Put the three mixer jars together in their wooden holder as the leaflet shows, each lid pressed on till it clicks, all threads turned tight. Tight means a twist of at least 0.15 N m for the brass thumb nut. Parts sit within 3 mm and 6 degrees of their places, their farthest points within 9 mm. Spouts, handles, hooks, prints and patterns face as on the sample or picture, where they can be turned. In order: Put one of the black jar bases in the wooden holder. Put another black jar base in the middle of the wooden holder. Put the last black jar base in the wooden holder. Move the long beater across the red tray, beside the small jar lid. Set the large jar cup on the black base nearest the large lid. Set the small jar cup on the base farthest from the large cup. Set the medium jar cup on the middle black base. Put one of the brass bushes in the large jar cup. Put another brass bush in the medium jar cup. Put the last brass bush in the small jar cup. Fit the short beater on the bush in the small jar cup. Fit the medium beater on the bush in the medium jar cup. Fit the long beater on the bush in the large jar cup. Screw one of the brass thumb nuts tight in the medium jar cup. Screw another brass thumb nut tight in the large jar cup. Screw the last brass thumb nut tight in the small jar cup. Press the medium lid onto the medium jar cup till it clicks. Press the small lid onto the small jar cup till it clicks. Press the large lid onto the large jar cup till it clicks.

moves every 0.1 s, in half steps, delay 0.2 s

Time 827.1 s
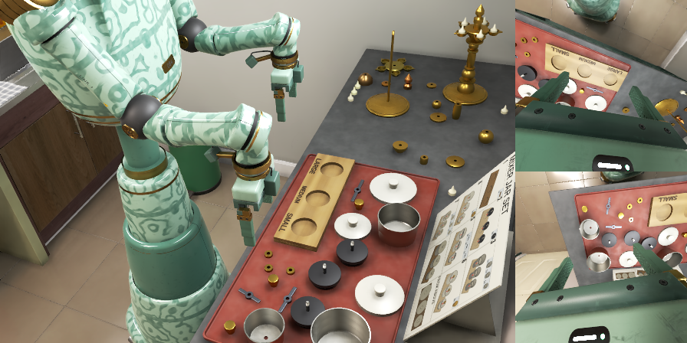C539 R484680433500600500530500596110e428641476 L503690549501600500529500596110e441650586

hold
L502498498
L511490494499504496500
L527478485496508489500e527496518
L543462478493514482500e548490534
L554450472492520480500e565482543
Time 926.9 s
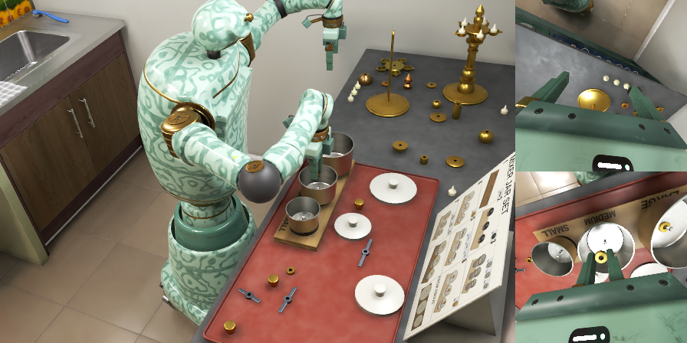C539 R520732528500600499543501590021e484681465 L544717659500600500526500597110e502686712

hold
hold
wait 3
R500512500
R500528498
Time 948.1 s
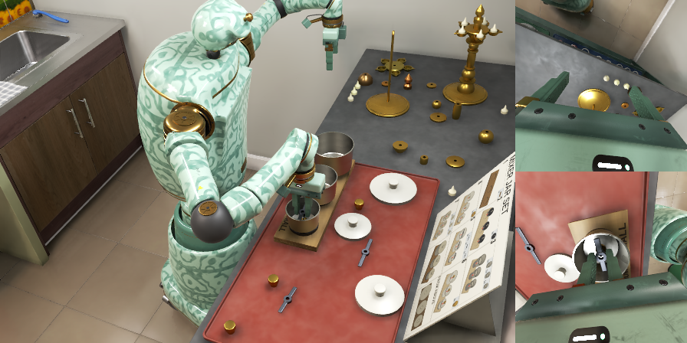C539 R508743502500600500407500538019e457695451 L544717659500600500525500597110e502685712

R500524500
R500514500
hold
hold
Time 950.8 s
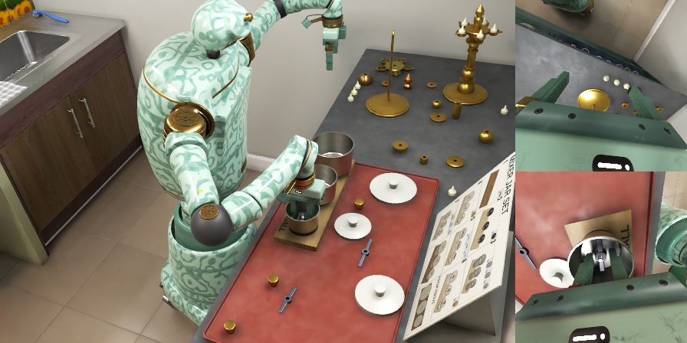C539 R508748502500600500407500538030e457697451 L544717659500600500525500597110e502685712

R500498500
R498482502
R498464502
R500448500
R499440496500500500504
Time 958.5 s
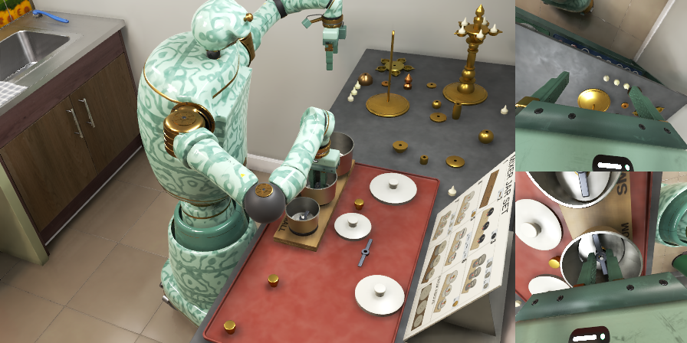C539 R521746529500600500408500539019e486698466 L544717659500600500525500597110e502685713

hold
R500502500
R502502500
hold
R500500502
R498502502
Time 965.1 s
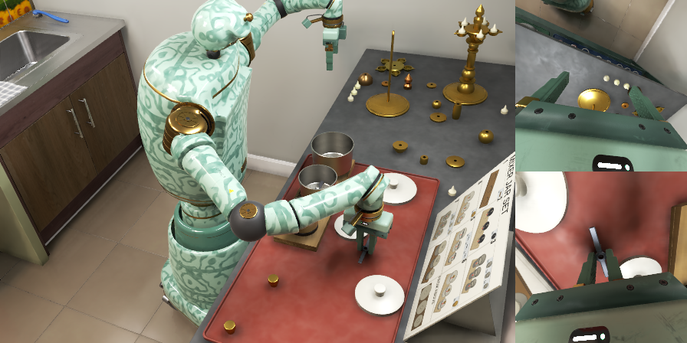C539 R546753481500600500412500548019e477704461 L544717659500600500525500597110e502685712

R488434581500498500500
R486442591500496500500
R484450595e535472521
R483456599502498502500
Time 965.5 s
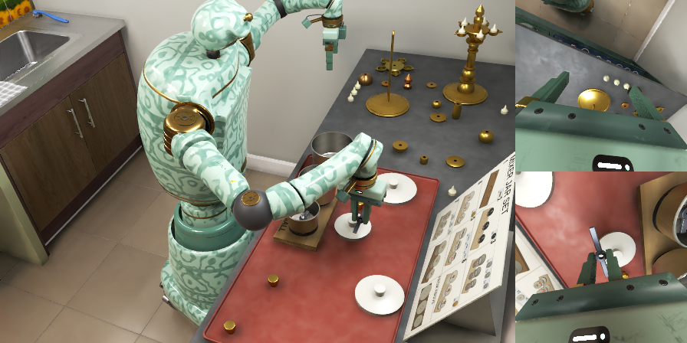C539 R544741494501600499412501547019e480698462 L544717659500600500525500597110e501685713

R484462601502496500500
R484466603
R484472603
R484476605500498500500
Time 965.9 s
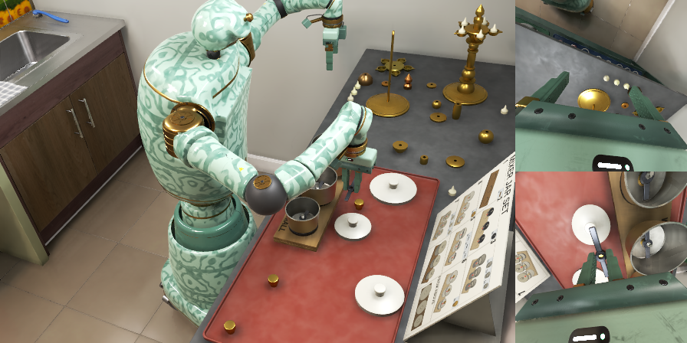C539 R541732515501600500410501544019e487692466 L544717659500600500525500597110e502685712

R484482605
R482488604502496500500e546484558
R482494604e545492562
R484500601e542492565
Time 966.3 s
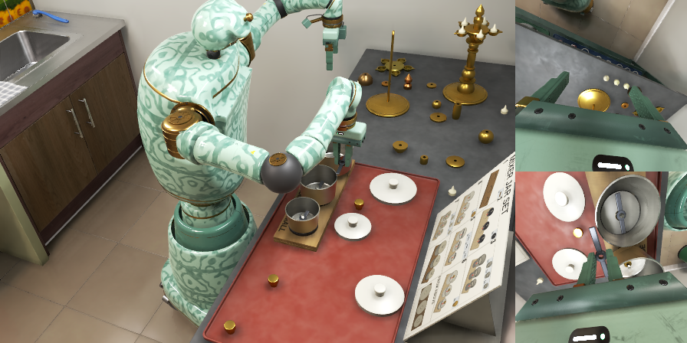C539 R538728536500600499410501544019e496685476 L544717659500600500525500597110e502685712

R486504591500498500500e536494564
R489506565
R492506541
R494504519
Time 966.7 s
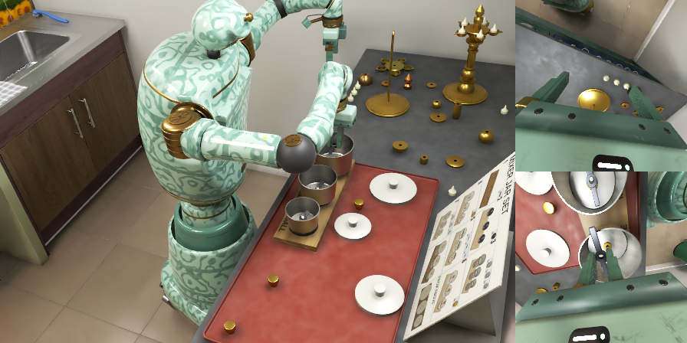C539 R534728556500600499409500542019e505683490 L544717659500600500525500597110e502685712

hold
hold
hold
hold
hold
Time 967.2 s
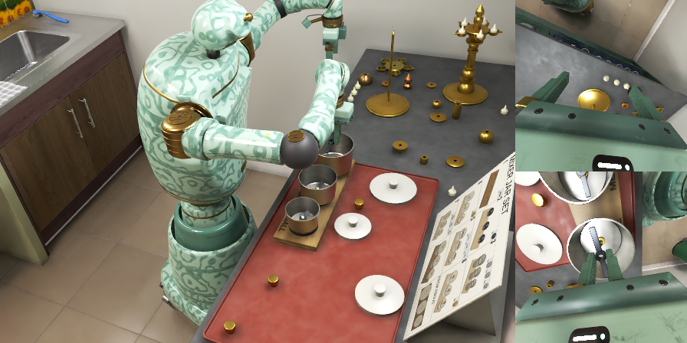C539 R534729560500600500409500542019e507683494 L544717659500600500525500597110e502685712

hold
R502514502
R504532503500502500500
R502550502
R500554502
R498546502
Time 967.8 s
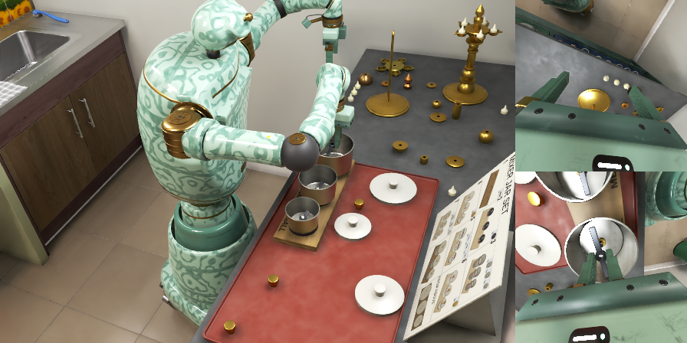C539 R534734560500600500409500542019e507686494 L544717659500600500525500597110e501685713

R498534500
R498524500
R500520500
R500518500
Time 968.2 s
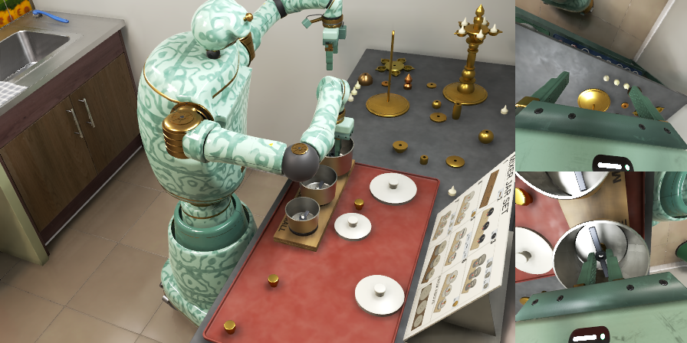C539 R534743561500600500409500542019e507693494 L544717659500600500525500597110e501685713

R500514500e498520500
R498508500
R498502500
hold
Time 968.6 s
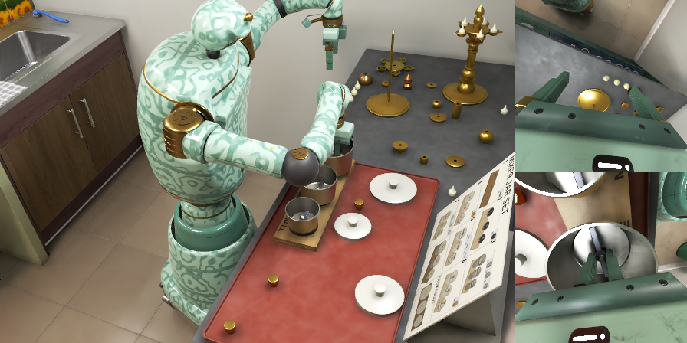C539 R534746561500600500409500542019e507696494 L544717659500600500525500597110e501685713

hold
R500502500
R500506500500502500511
R498506500
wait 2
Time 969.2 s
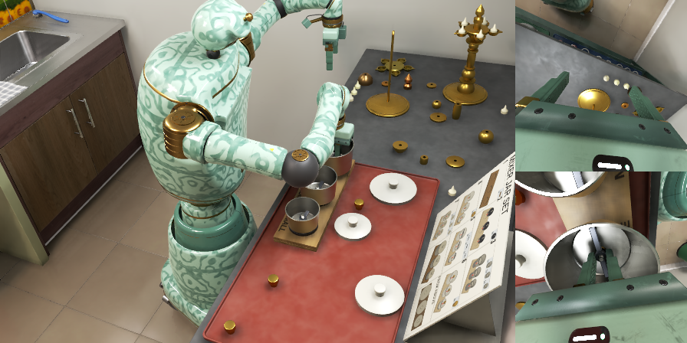C539 R534747561500600500410500543027e507698494 L544717659500600500525500597110e502685712

R500496500
R500486500
R500470500
R498448500
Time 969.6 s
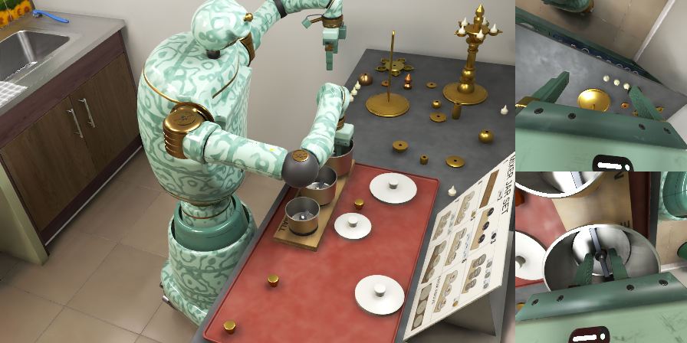C539 R534747561500600500410500543030e507698494 L544717659500600500525500597110e502685712

R498430500
R498428500
R496438497500498500511
R486458477500496500500
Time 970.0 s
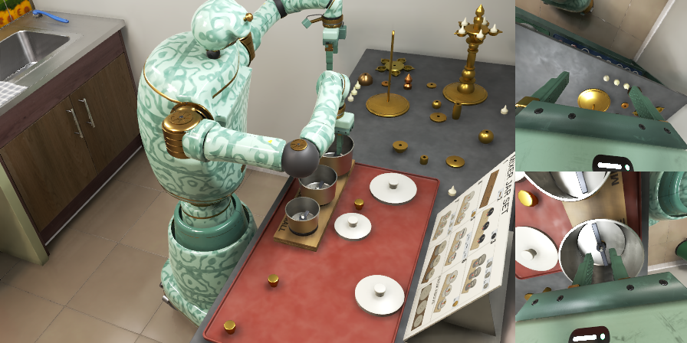C539 R534734561500600500410500543030e507687494 L544717659500600500525500597110e502685712

R473476452500494500500e476490455
R458486425500492500500e459502427
R449492408500490500500e445504414
R444496399500490502500e432506407
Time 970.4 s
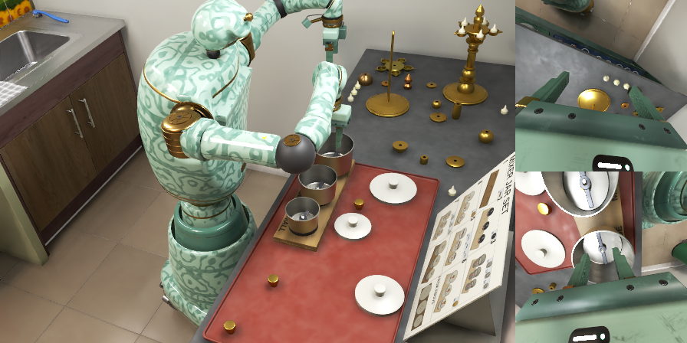C539 R530728554501600500408501540041e505683489 L544717659500600500525500597110e501685713

R442498399500490502500e423508412
R443500397500488502500e414510418
R443502397500488502500e405514422
R442504399500490502500e398516429
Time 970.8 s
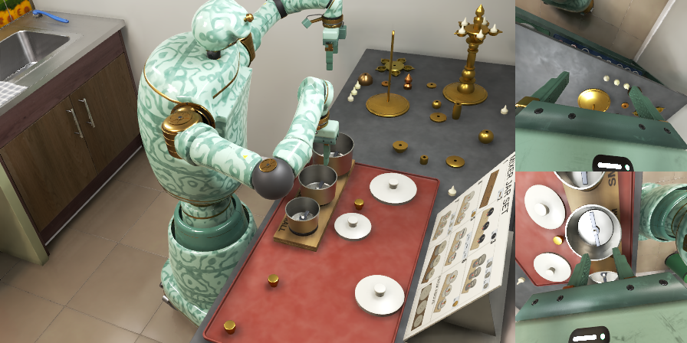C539 R519727533501600500406501533041e491684471 L544717659500600500525500597110e502686713

R443506397498490502500
R443506397498488502500
R442508399500488502500
R442510399500490502500
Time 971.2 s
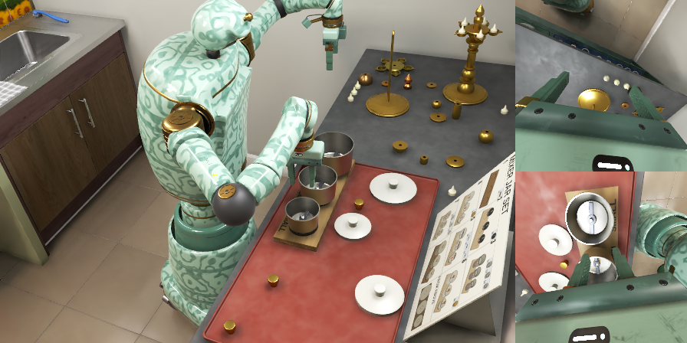C539 R508728512501600500403501526041e470687455 L544717659500600500525500597110e501685713

R443512397500490502500
R443514397498488500500
R443516397498488500500
R442516399500488500500
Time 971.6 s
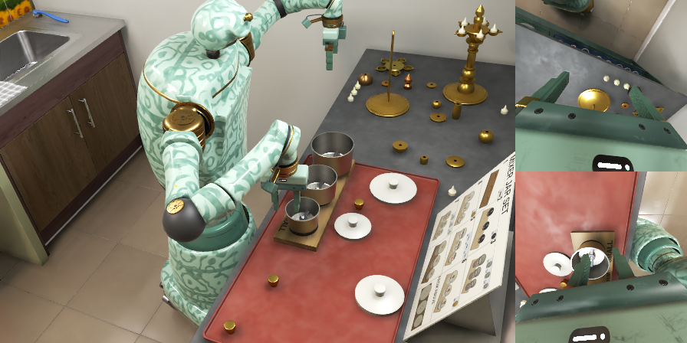C539 R496730491500600501402500518041e444689448 L544717659500600500525500597110e501685713

R444518399500490502500
R444520401498490502500
R444522399498490500500e417490527
R444524401500488500500
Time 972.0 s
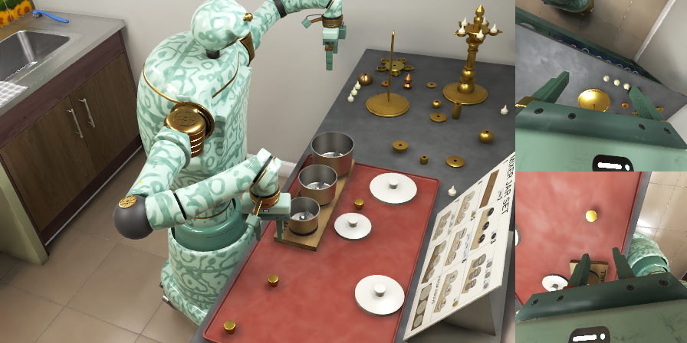C539 R485734470500600501400500510041e418686449 L544717659500600500525500597110e501685713

R446526402500488500500
R445530404498488500500
R445534404498488500500
R449536408498490500500
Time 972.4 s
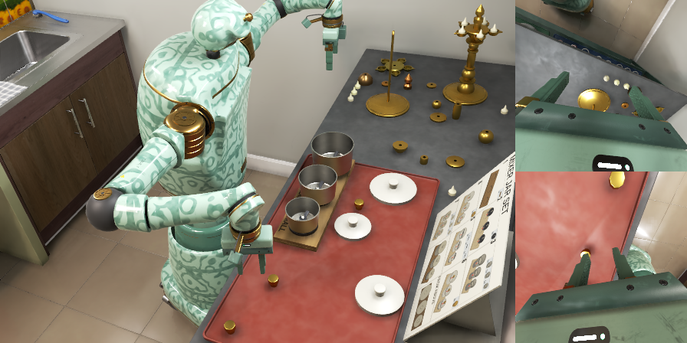C539 R474739449500600501400500502041e403685455 L544717659500600500525500597110e501685713

R453536416500490500500e486512508
R464530434500492500500e491514504
R476522455498494500500
R487512475
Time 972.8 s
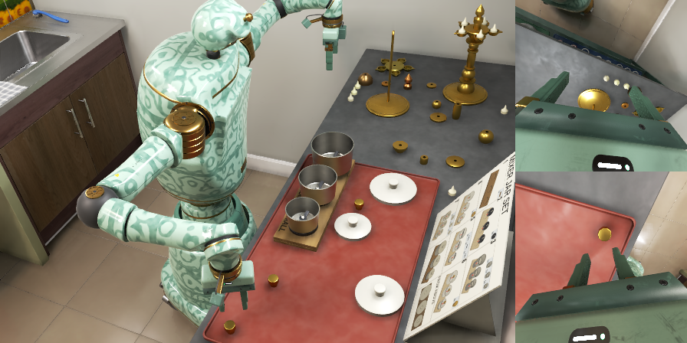C539 R463747431500600501400500494041e397685458 L544717659500600500525500597110e502685713

R492506488
R497502495
hold
hold
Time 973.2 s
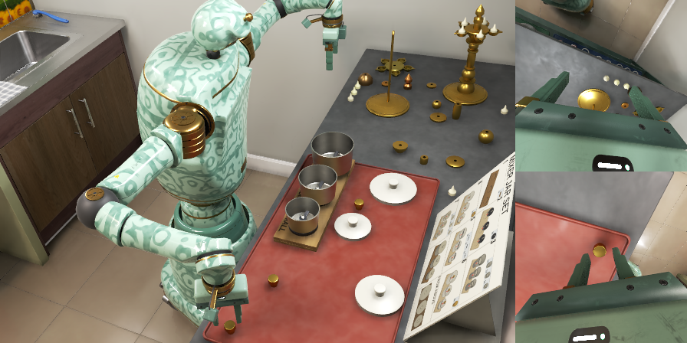C539 R460750426500600500400500493041e396686458 L544717659500600500525500597110e502685713

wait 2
R504510501500498500500
R508522502
R506536501
R502542500
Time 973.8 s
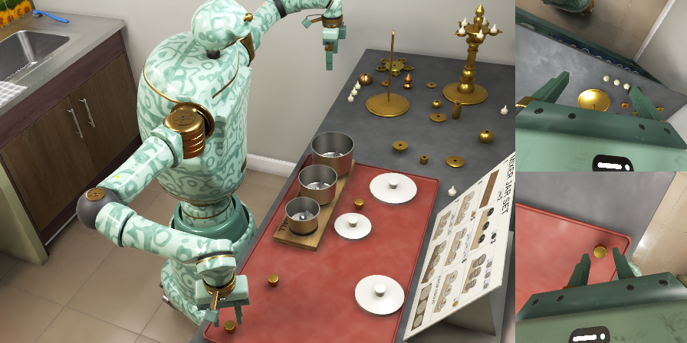C539 R461751426500600500400500492041e396686458 L544717659500600500525500597110e502685712

R500536500
R500524500
hold
R498502500
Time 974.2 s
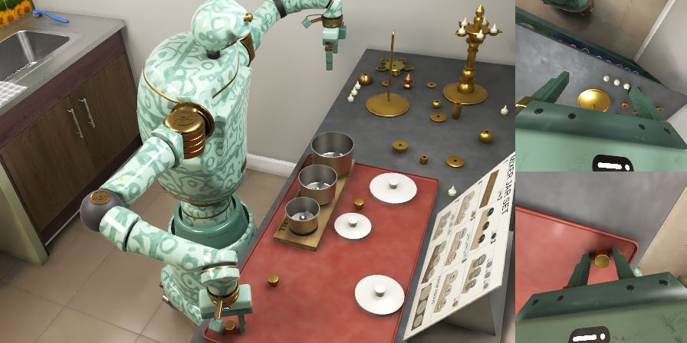C539 R462759426500600500400500492041e398687457 L544717659500600500525500597110e502685712

R498502500500500500460
hold
hold
hold
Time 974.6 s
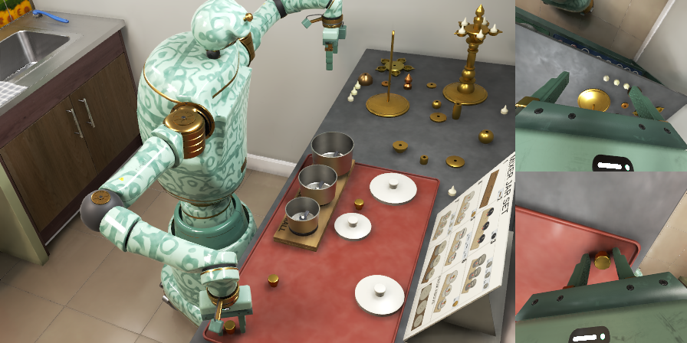C539 R462759426501600500400501492028e398687457 L544717659500600500525500597110e502685712

R500494502500498500500
R503480507500494500500
R514466523500484500500
R527458548500474500500e500502500
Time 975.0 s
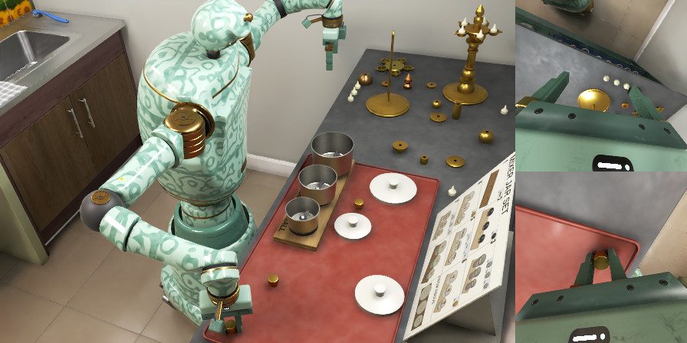C539 R462759426500600500400500491025e398687457 L544717659500600500525500597110e502685713

R536458564502466500500e509504496
R541460571502462500500e514502492
R544464576502460500500e518500489
R544466578500462500500
